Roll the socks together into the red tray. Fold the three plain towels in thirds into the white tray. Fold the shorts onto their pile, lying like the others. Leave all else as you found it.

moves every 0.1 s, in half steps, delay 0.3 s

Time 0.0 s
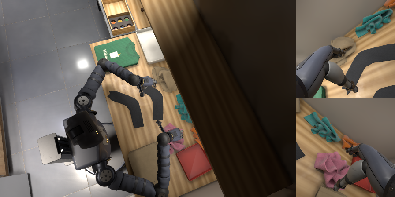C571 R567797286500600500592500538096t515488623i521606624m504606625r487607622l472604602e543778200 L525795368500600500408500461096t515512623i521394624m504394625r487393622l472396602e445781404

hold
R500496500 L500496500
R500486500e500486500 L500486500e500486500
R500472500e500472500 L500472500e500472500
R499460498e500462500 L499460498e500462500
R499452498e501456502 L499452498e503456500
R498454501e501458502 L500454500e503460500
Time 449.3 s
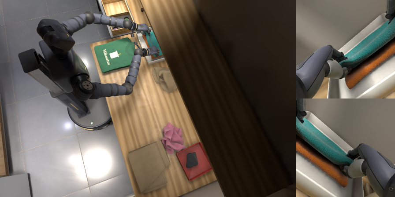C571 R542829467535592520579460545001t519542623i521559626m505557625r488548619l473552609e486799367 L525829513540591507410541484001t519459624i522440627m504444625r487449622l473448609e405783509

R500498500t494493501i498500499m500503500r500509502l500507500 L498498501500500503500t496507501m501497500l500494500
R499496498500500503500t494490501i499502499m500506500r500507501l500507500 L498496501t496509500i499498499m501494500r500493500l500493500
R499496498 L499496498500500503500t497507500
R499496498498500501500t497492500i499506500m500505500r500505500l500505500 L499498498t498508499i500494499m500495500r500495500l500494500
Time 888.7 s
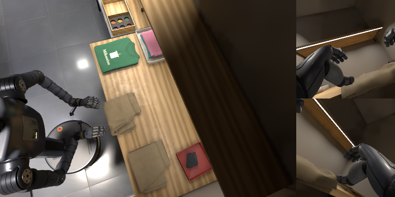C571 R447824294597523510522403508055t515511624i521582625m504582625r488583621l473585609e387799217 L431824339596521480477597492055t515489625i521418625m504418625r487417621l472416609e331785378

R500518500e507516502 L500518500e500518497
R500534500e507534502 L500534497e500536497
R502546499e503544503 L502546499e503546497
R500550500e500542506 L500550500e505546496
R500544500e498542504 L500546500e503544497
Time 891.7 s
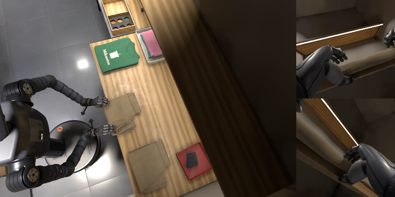C571 R462839300598519509518402507046t515518624i521578625m504581625r488579621l473580610e395812228 L446839345597516480482598493050t515485624i521421625m504419625r487419621l473418610e345801378

Rt501509499i500495500m500497500r500497500l500497500 L499488498t502469491m500506500r500508500l500508500
Rt501509499i500495500m500496500r500497500l500497500 Lt502467490i500504500m500506500r500508500l500507500
R499498498t501509498i500495499m500496499r500497500l500497500 L497490500499500498500t503464488i500505499m500505499r500506500l500506500
R499498498t501510498i500495499m500495499r500496500l500496500 Lt504461487i500507498m500505499r500505500l500505500
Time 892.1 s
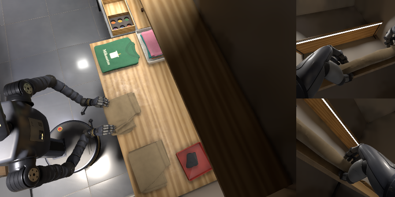C571 R461839301597520509520402507036t515523624i521573625m504577625r488573621l473575609e395812227 L446840344596518480480598493028t516480624i521441622m504432623r487427622l472426610e345801378

R499498498500500500500t501510497i500495499m500495499r500496500l500496500 L497490500500500500500t504460487m500504499r500505500l500504500
Rt501509498i500496500 Lt504457484i499508497m500505499l500503500
Rt501508498i499495500m500496500r500497500l500497500 Lt505453481i499510497m500506499r500505500l500503500
R497500500500500500500t501508498i499495499m500497500 L496492498t505451480i499510497m500506499l500503500
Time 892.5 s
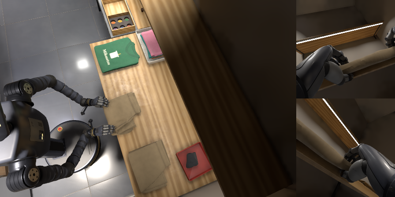C571 R461839300597521509520402507023t515531622i521567624m504572624r488569622l473571609e395812226 L446840344596518480480598492024t515480625i521444622m504439623r487435622l472434610e345801378

Rt502509498i500494499m500496500r500497500l500497500 Lt506448477i500512495m500506498r500505499l500503500
R496498498t502509497i500494498m500496499r500496500l500497500 Lt506446476i500513494m500507497r500505499l500503500
Rt502510496i500493498m500496499l500497500 L494492500500500500500t506446476i500514494m500508498r501506499l500503500
Rt502511496i500492497m500496499r500497500l500497500 Lt506445475r501508497l500503500
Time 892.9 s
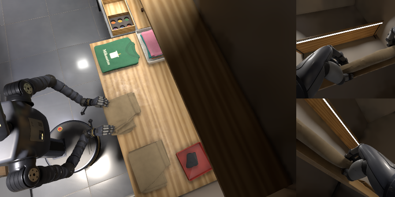C571 R461839300597521509520402507010t515539621i520562624m504567624r488566622l473568610e394812226 L446840344596519480480598492021t515481625i520447622m504442623r487438623l472438610e345801378

R496500498501500502500t502511496i500491498 Lt507444475i498514494m501508497r501508497l500503500
Rt501508497i499493498m500498500r500498500 Lm501508497l500503500
R497500497498500501500t501508498i499492498m500497500r500498500l500498500 Lt507443474i498515493
L493496501t508442474m500509497
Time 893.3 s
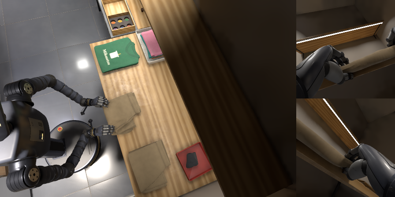C571 R461839300597521509520402507006t515542620i521561624m504564623r487562622l473564610e394812226 L446840344596519480479598492019t515481626i523449622m504444623r487441622l472442610e345801378

R497498500i500491498r500498500 Ll500501500
R497498500t502510496i500490497m501496499r500498500l500498500 Ll500502500
Rr500497500 Lt507441473m501510496
Ri499490497 Li495513494
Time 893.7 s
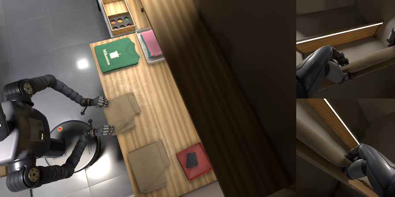C571 R461839300597522509522403508005t515542621i521562625m504563624r487560622l473562610e394812225 L446839344596518480480598492018t514481626i523450622m504445623r487444621l472445610e345801378

hold
Lt507440473
Rt501511496l500499500 Lm500510496l501501500
R497496497
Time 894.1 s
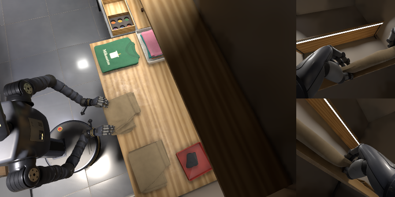C571 R461839300597522509522403508005t516542622i521562625m505562624r487558622l473560610e394812226 L446839344596518480480598492018t514481626i525451622m504445624r487444621l472447610e345801378

Ri500489497
Rm500496499 Lt507439473
hold
Rt501512496r500498499l499499500 Lr501504499
R496500498t501512495i499489496 L490498498
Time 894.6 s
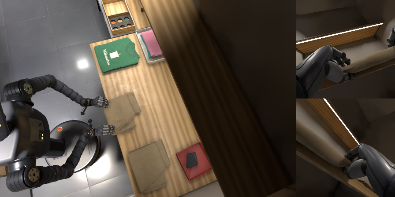C571 R461839300597522509522403508004t516542622i521561625m505562624r487558622l473559610e394812225 L446839344596518480480598492017t514482626i526453622m504446624r487445621l473448610e345801378

R495498497 L486496496t507438472i494512494
Rt501513495i499488496m500496499l500499500 L483496496m501510496r500504498
Lt506448474i495513493r500504498l500501500
R498500501 Lt506457476i499521490r500503499
Rm500495498r500498500 Lt505460478i499521490
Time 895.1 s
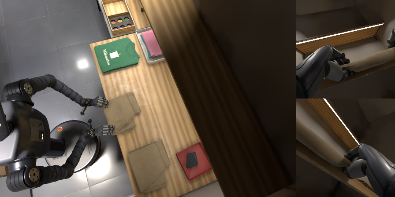C571 R460839300597522509521403508004t516542622i522561625m504561625r487557622l472558610e394812225 L445838344597517480481598491003t516465625i522448624m504446624r488446621l473448610e344801378

Lt503467484i498516493m499508496r500501500
Lt502474489i499512495m499506497
Lt502471488i498514495m499507497
Lt501472488i497513495
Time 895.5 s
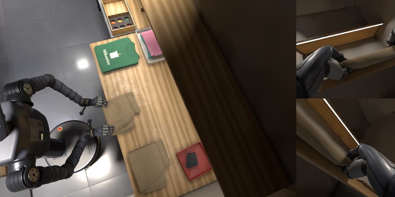C571 R460839300597522509521403508004t516542622i522561626m504561625r487556622l472558610e394812225 L444838344596518480480598492003t516464625i521446625m505446625r488447621l473449610e343800379

Lt502475490i499512495m501506497
Lt503471487i500514494m501508497
Lt503466485i499516493r500502499
Lt504463482i499519492m501510496r500503499
Lt505459478i498521490m501511495
